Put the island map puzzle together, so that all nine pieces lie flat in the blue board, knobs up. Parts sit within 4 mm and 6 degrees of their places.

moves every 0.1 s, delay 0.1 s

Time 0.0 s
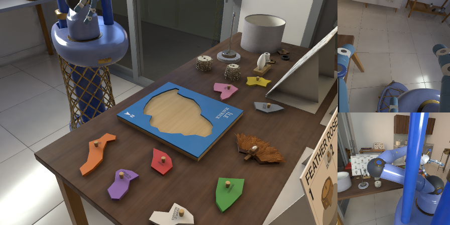C536 R414571508436560453455520587142t500418647i571541647m429541647e463547617

hold
Re505508498
Re514521494
Re519530490
R500500499t500502500i499499500m501499500e519531489
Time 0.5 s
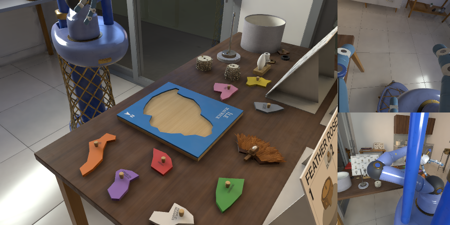C536 R414571508436560453455520587142t500418647i571541647m429541647e466552616

R508501495501497497500t500507500i494497500m506497500e506506494
R518503489502492494500t500512500i490494500m510494500e489475504
R527506482503487491500t500511500i490495500m510495500e480458507
R534509477504482488500t500509500i491495500m509495500
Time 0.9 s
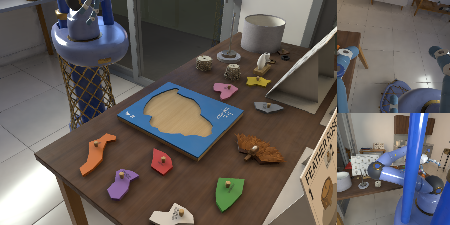C536 R419572505443565449449521584130t500427647i563536647m437536647e468554614

R535510473504479486500t500506500i491495500m509495500
R531511473504478486500t500505500i491494500m509494500
R526512472504477487500t500505500i491495500m509495500
R522513471503476487500t500506500i491495500m509495500
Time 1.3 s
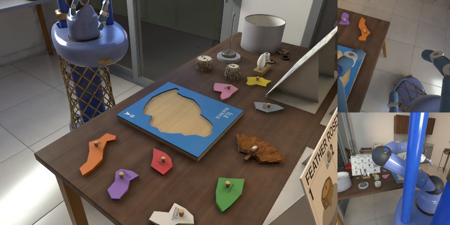C536 R434577493472576442431526567108t500436647i553530647m447530647e459533612

R519515470503476488500t500507500i491495500m509495500e456438463
R516516469502476489500t500508500i490494500m510494500e450440450
R515517467501475490500t500508500i490494500m510494500e436441436
R514519466501475491500t500508500i490494500m510494500
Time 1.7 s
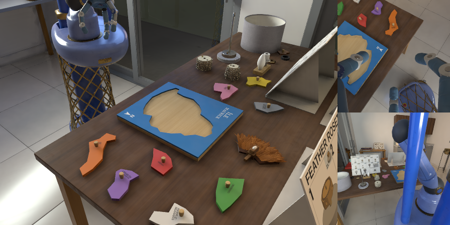C536 R443584480505581442417536542086t500444647i542524647m458524647e442508596

R511518470500479494500t500508500i490494500m510494500
R508514477499485497500t500508500i489494500m511494500
R507510483499488498500t500511500i489494500m511494500
R507509482498489498500t500512500i489493500m511493500
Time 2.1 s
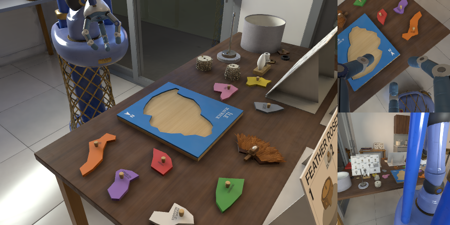C536 R448591469526581447411541518062t500454647i530518647m470518647e416493567

R508509479498489498500t500512499i489493499m511493499
R512517470498484499500t500513499i494497499m506497499
R513525461496480502500t500513500i494497500m505497500
R510529455495479506500t500512500
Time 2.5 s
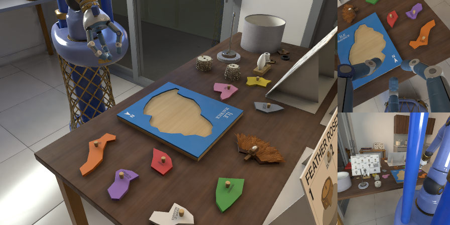C536 R453597458538579452409542498035t500469646i520511646m480511646e396495545

R507528455495480509500t500500499i498499500m502499500
R504527456495482513500t500504498i492495497m508495497
R500527454495484516500t500504500i500500499m501500499
R496526454496485518500t500506500i495497498m505497498
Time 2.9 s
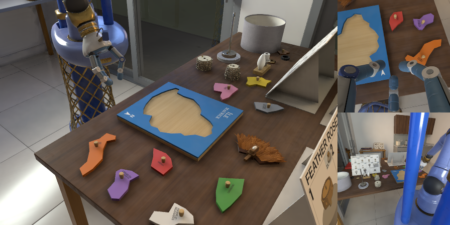C536 R455608442540582458409530473027t500475646i517510646m483510646e394506520

R492525455497486520500t500508498i492495496m508495496
R489524457499488522500t500500501i502501501m498501501
R488523460500489523500t500499501
R488523467500492520500i507504503
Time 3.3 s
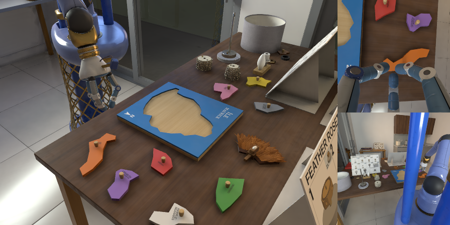C536 R451622420520591464413500451014t500482645i512507644m488507644e403519504

R489522475500494515500e517529480
R492518485500497510500
R496513493500499505500
R499506498
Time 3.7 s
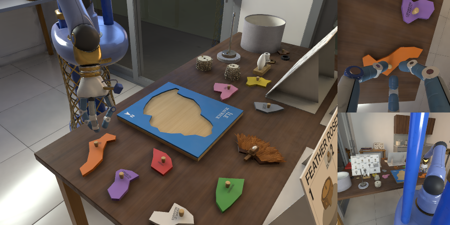C536 R447631411504594466419484444023t500480646i517510646m483509646e411532495

R499502499
hold
hold
R496504501
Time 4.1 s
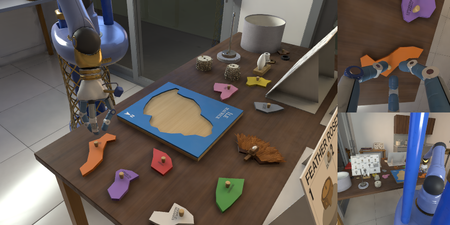C536 R447633411504594466419483444023t500480647i517510646m483509646e412533495

R493509502
R492515502
R493518501
R495516501
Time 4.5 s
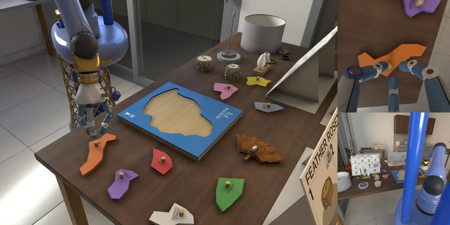C536 R444637412504594466419483444023t500480647i517510646m483509646e411534494

R498512500
R500512500
R500512500t500503500i498499500m502499500
R500510500t500505500i496498500m504498500
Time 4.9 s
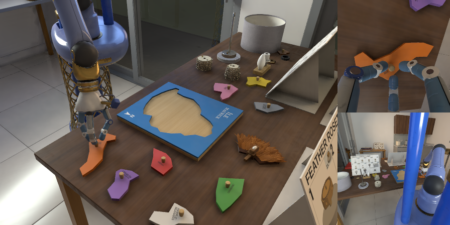C536 R443643412504594466419483444023t500480647i517510646m483509646e412537493

R500508501
R500505500t500505500i496498500m504498500
R500503500t500505500i496498500m504498500
Rt500505500i496498500m504498500
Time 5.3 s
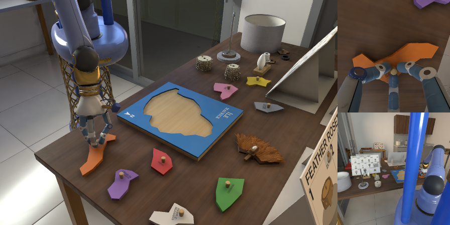C536 R443646412504594466419483444013t500486647i513507647m487507646e412539492

R500501500t500501500i496497500m502499500
Rt500502499i496498498m504497498
Rt500507496i491494494m509494494
R500498500t500511494i486492490m514491491
R500493500t500512494i485492491m515491491
R500483500m514492491
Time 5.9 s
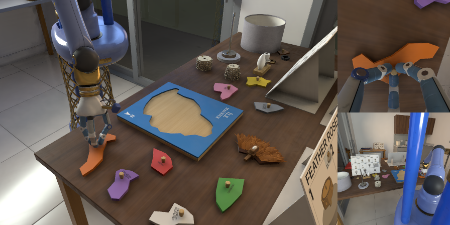C536 R443646412504594466419483444008t500488646i511506646m489506646e412539492

R499475500i487493492
R499473500
R500476500m514491491e493489506
R501486500
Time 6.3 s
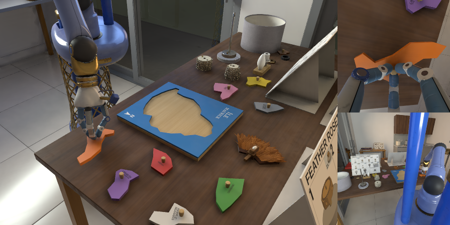C536 R443637412504594466419483444007t500489646i510505646m490506646e411534494

R500495500
hold
hold
R504495505500498500500
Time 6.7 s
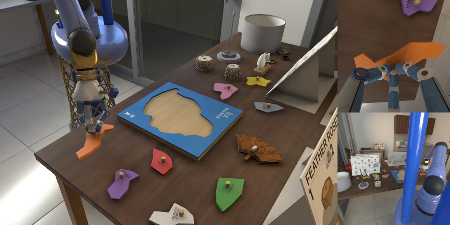C536 R443634412504594466419483444007t500489646i510505646m489506646e410532495

R511491511500495500500
R522492522501491501500
R531496531502488501500
R536498536503487501500
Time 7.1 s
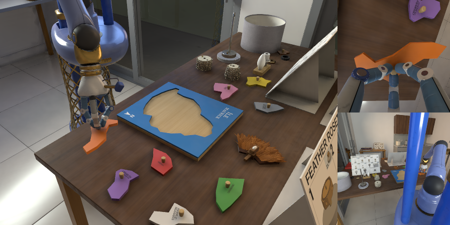C536 R448631417506594467423483438007t500489646i510505646m489506646e411529497

R536499537503486501500
R536500536503486501500e508494506
R536500536503486501500
R536500536503486501500
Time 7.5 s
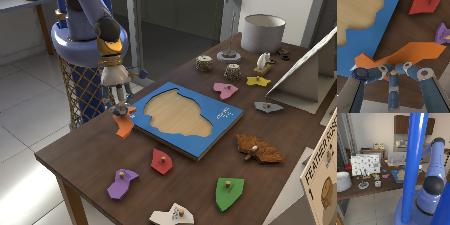C536 R462631430510595471436484425007t500489646i510505646m489506646e415524501

R537500536503486501500
R537500536503487502500
R536499536502487502500
R536499536502486501500i487494492e513500504
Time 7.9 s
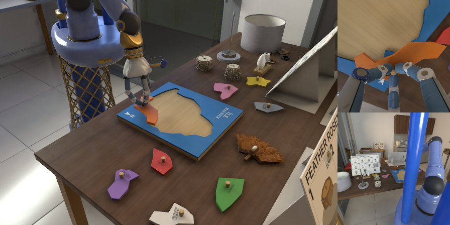C536 R480631448513597478455486412007t500489646i510505646m489506646e422523504

R536499537502486501500e513502503
R536500536502486502500
R536501536502486502500
R535505534502487502500
